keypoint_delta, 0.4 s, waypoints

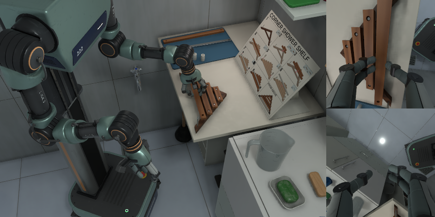R -95 933 520, 21 97 -13, -75 25 61, 36, tips 0 -27 145, 12 26 147, -12 26 147. L 98 1046 997, 23 97 5, -96 24 -15, 20, tips 0 19 145, 12 -18 146, -12 -18 146. Base. Camera 1098, -4 75 66, 100 5 0

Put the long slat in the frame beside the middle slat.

R500500500503499497497501502t500500500i500500500m500500500 L501508501513497499485504495t500492498i500506498m500506498 B500500500
